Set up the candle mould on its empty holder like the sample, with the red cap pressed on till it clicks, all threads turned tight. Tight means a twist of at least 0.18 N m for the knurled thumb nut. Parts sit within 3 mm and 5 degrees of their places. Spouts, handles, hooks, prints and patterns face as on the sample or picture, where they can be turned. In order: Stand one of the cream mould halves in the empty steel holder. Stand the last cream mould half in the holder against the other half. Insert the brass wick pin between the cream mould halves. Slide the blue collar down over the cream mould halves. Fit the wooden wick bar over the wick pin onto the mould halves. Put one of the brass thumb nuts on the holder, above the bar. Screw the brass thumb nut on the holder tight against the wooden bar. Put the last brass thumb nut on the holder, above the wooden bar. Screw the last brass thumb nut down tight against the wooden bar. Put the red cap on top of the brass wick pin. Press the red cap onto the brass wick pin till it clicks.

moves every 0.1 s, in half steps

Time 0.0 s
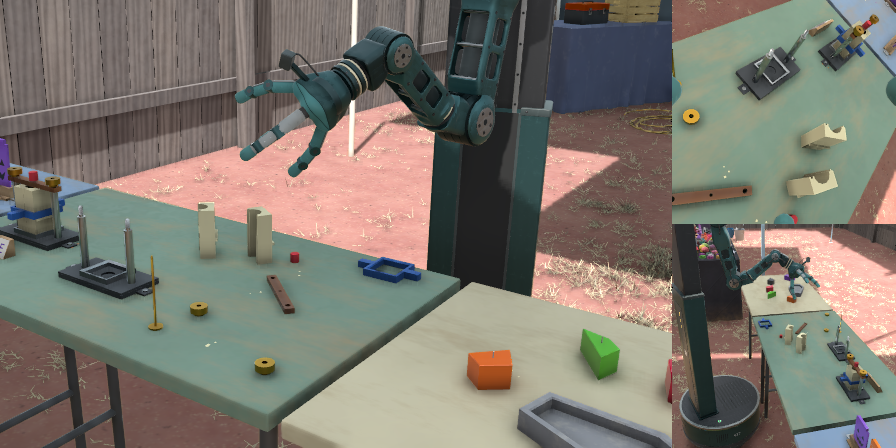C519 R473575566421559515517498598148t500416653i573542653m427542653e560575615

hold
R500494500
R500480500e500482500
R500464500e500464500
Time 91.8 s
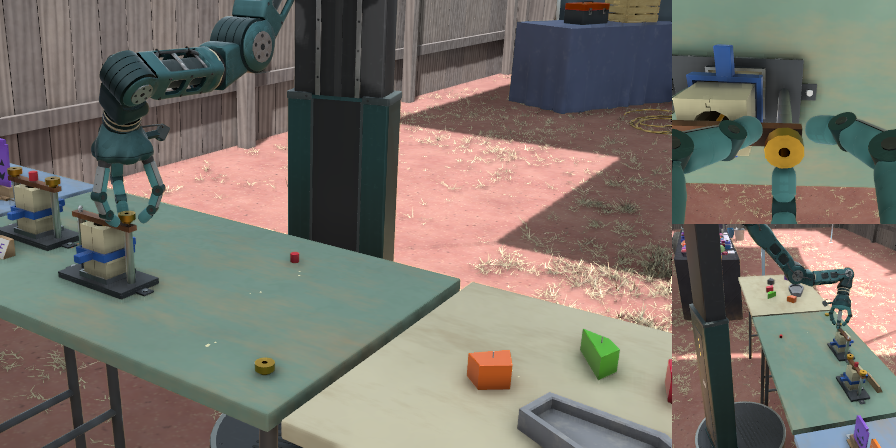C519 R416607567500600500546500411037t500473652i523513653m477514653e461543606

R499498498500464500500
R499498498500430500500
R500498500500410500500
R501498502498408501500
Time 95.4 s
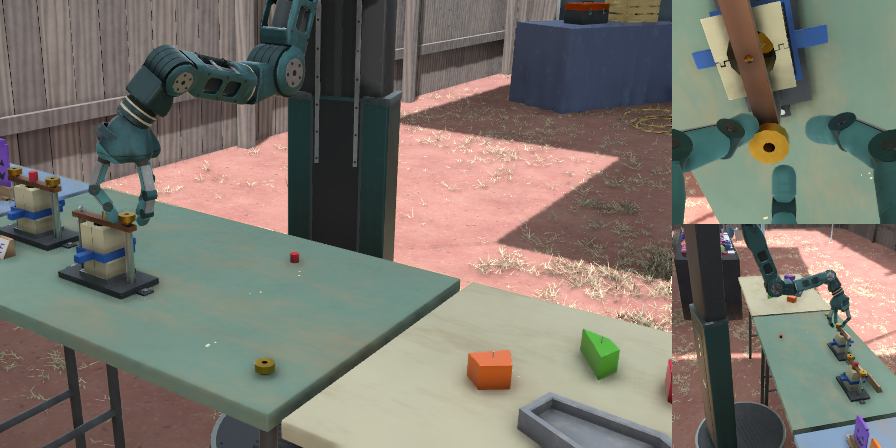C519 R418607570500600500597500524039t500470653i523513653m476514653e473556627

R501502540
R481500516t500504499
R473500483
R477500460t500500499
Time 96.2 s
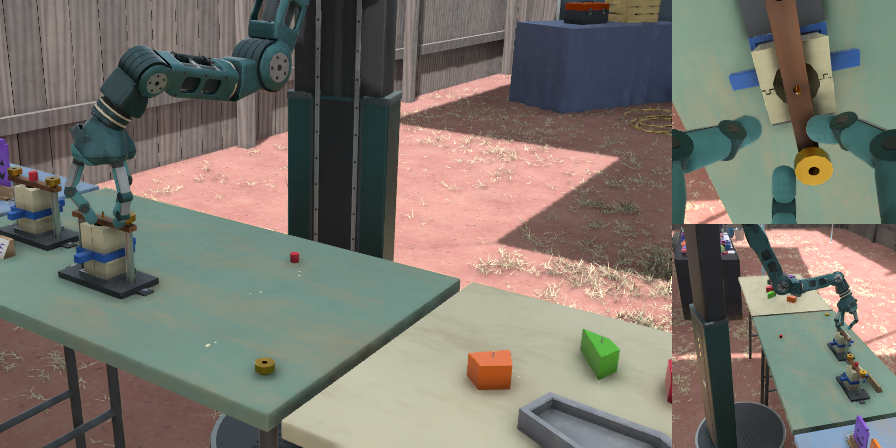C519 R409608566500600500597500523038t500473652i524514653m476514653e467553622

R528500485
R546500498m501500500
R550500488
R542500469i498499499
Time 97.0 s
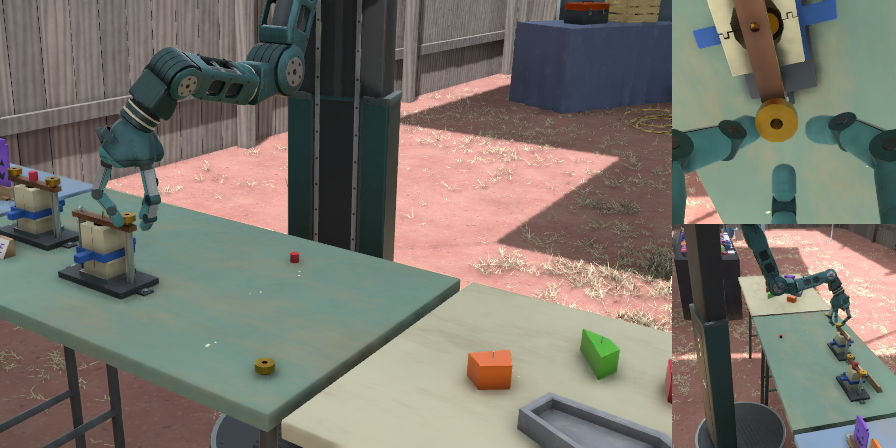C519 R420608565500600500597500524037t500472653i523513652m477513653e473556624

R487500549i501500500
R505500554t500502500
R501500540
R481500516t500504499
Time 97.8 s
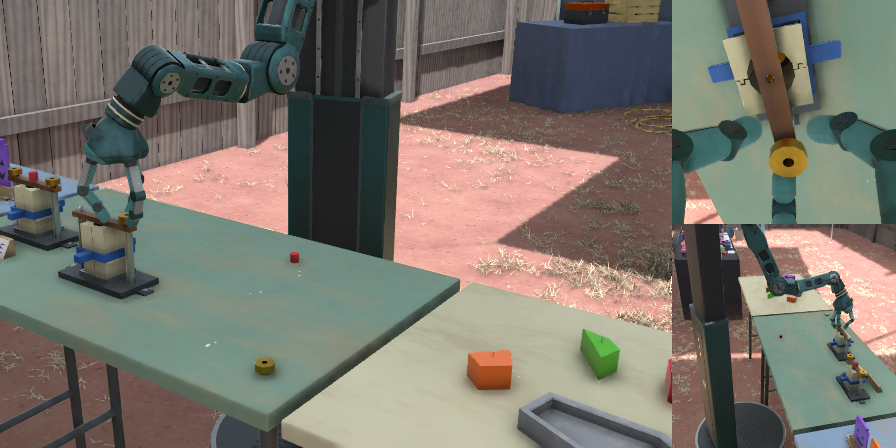C519 R412608568500600500597500524040t500473652i523514652m474515654e470555625

R465500480
R494500476m504498498
R528498485m502499499
R545500504
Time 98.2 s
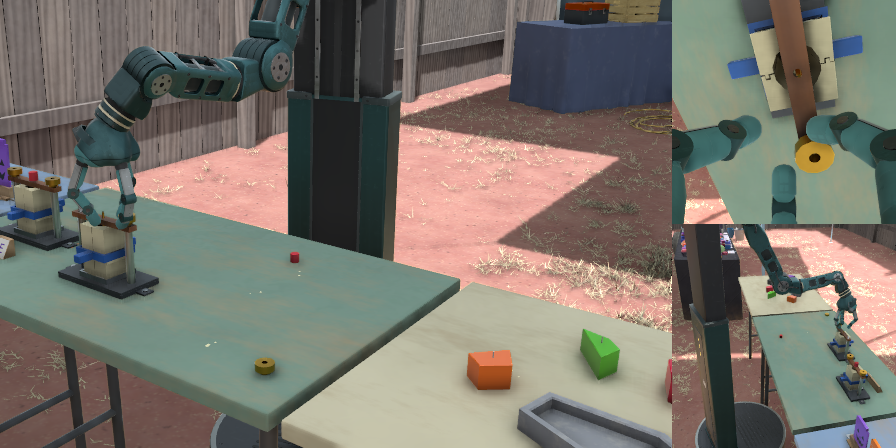C519 R412608565500600500597500524038t500473652i524514652m477513652e468553621

R537500515m500500501
R518498513i499499500
R505498509
hold
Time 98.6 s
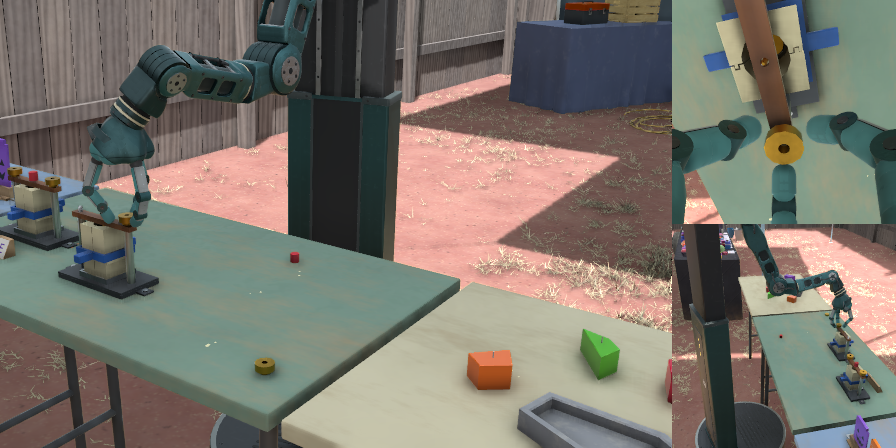C519 R416607567500600500597500523037t500473652i523514652m477513653e471555625

hold
hold
R499502494
R500502487
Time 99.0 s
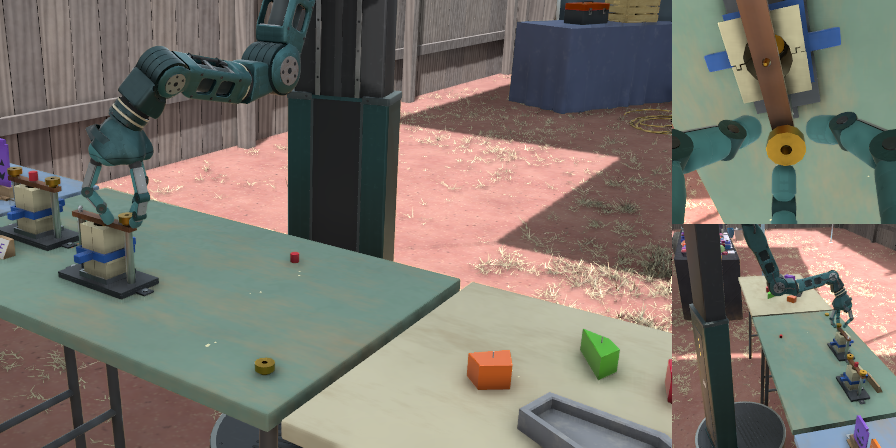C519 R416608566500600500597500524037t500473652i523513652m477513653e471555624

R511502469
R524500460
R530500480
R525500509
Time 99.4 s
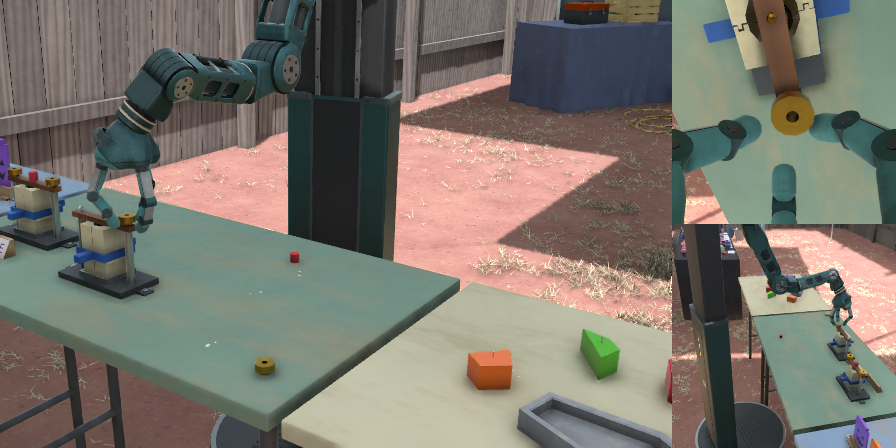C519 R420608562500600500597500523038t500473652i524514653m477513653e472554621

R500500531i497498499
R480500540i499499499
R487500549
R505502554
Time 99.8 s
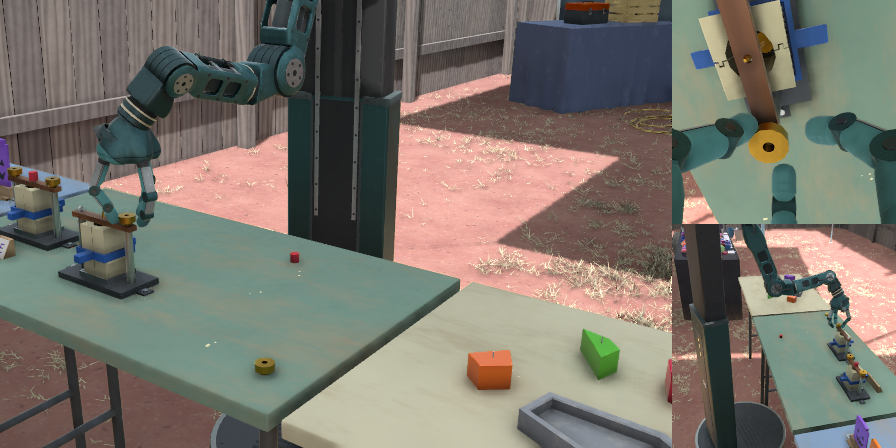C519 R419608570500600500597500524039t500470653i523513652m477513653e473556627

R499502541t500504499i501500500
R481500516t500505499i501500501
R475498482t500502500
R477500460
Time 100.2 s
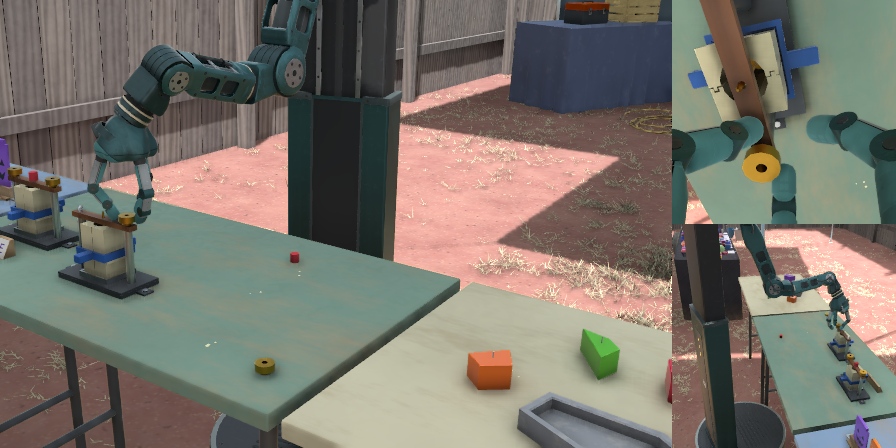C519 R416608572500600500597500524037t500474652i524514653m476514653e473557629

R464502465t500499500
R449500479m501499499
R465500480m503498498
R497500477
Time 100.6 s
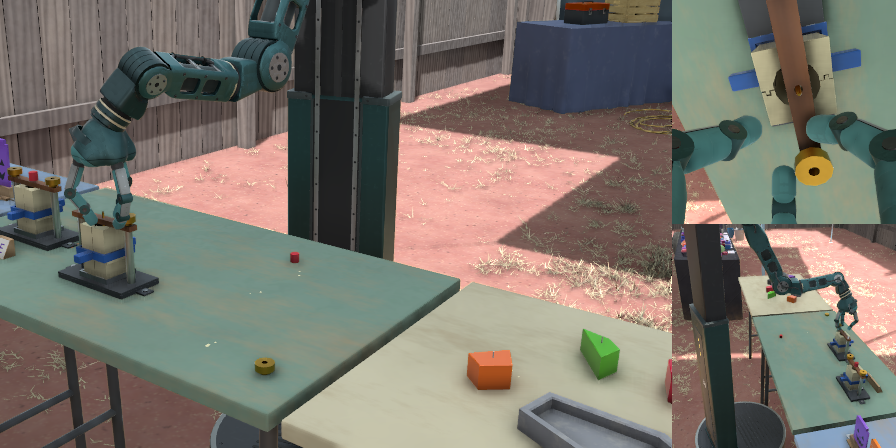C519 R409608566500600500597500524038t500473652i523514653m476514652e467553622

R529498487
R547500500
R549502486
R542500467m500500501
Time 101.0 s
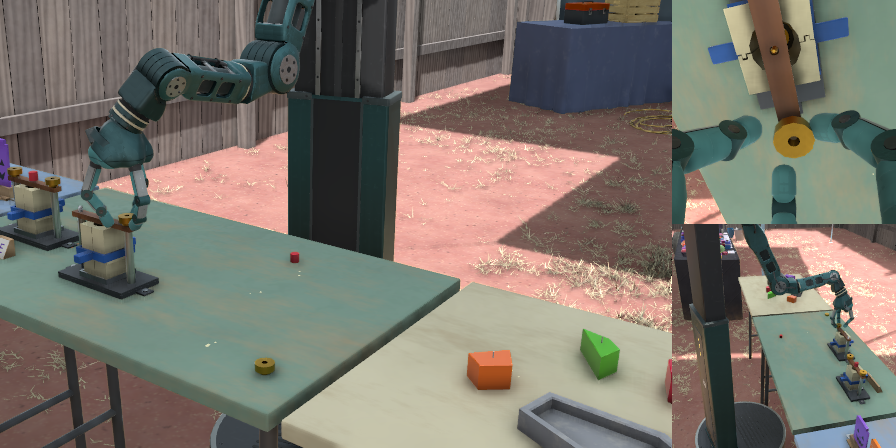C519 R417608563500600500597500524039t500473652i526515654m477513652e471554623

R533500481
R523500509i496498498
R499502532i498499499
R478500541
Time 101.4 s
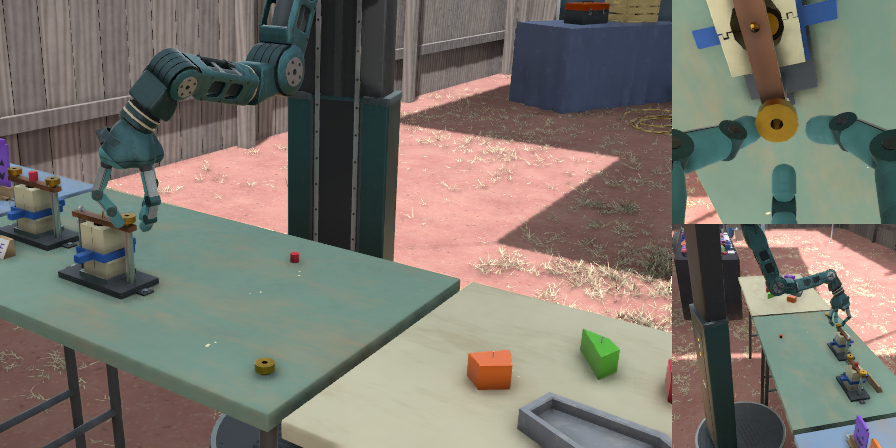C519 R420608565500600500597500524037t500472653i523513652m477513653e473556624

R487500549
R507500553
R501502540t500503499
R481500516t500504499
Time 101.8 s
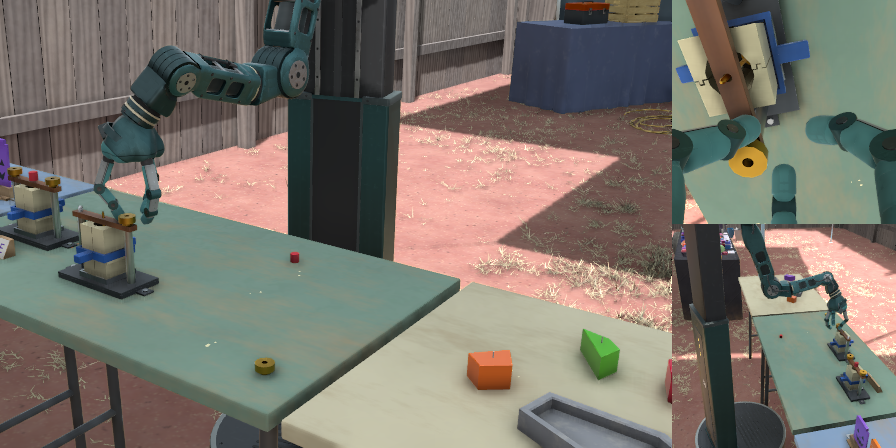C519 R418608574500600500597500524037t500473652i523513652m477513653e475558630

R473500483
R481500458
R493500461t500499500
R501498477t500499500
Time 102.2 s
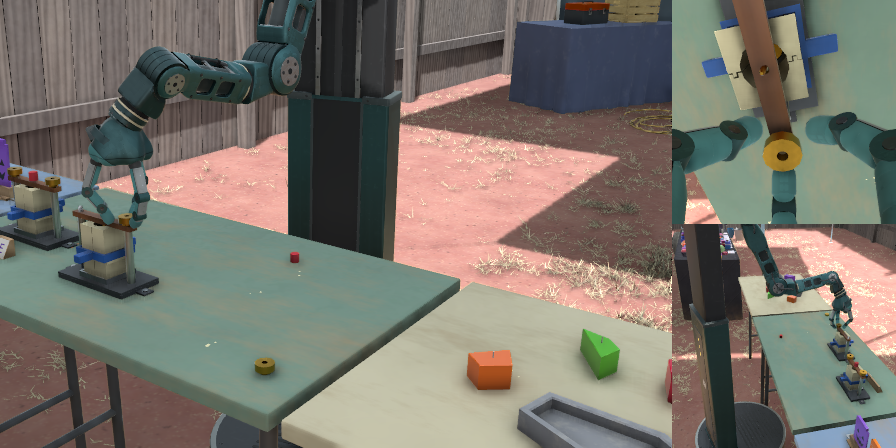C519 R415608568500600500597500524037t500473652i523513652m476514653e471556625

R505498493
hold
hold
hold
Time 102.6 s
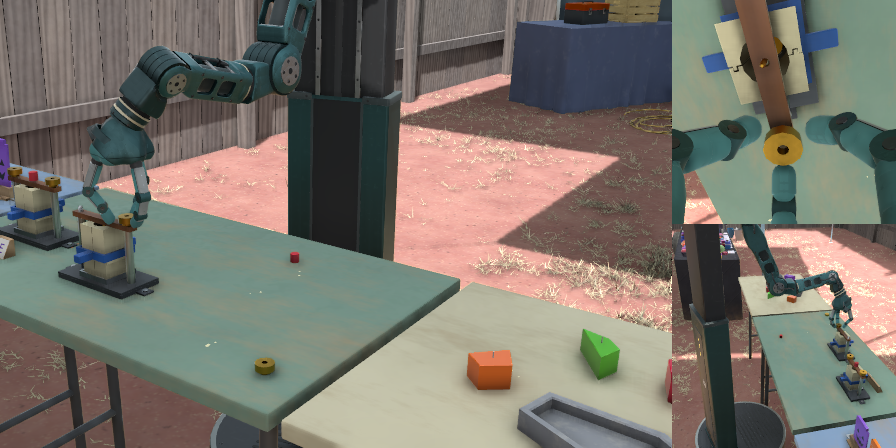C519 R416608567500600500597500523037t500473652i523513652m477513653e472555625

Rt500502500i498499500m503498499
Rt500504500i496498500m505497499
Rt500504500
Rt500504500i496498500m504498500
